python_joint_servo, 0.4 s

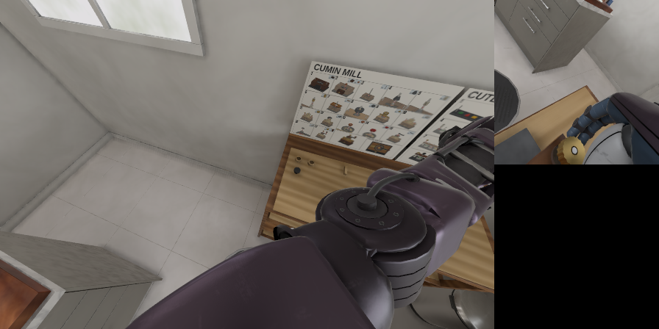R joints 55 92 -146 76 24 51 9, 97 -482 123, 0 0 -100, 54 84 0, 32, tips 12 15 105, 19 60 105, 5 60 105, -9 36 48, -18 35 43. Torso joints 917. Base. Head -30 57. Camera 109 -39 765, 47 -27 -84, -50 -87 0
arm.servo_j([0.968, 1.609, -2.545, 1.325, 0.419, 0.886, 0.164])
arm.gripper.move(0.032)
arm.move_thumb(0.012, 0.015, 0.105)
arm.move_index(0.019, 0.060, 0.105)
arm.move_middle(0.005, 0.060, 0.105)
arm.move_ring(-0.009, 0.036, 0.048)
arm.move_little(-0.018, 0.035, 0.043)
torso.move(0.917)
base.move(0.000, 0.000, 0.000)
head.move(-0.520, 0.999)

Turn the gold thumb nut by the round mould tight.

arm.servo_j([1.030, 1.564, -2.357, 1.299, -0.453, 0.982, 0.169])
arm.gripper.move(0.035)
arm.move_index(0.019, 0.063, 0.105)
arm.move_middle(0.005, 0.062, 0.105)
arm.move_ring(-0.009, 0.034, 0.053)
arm.move_little(-0.017, 0.033, 0.049)
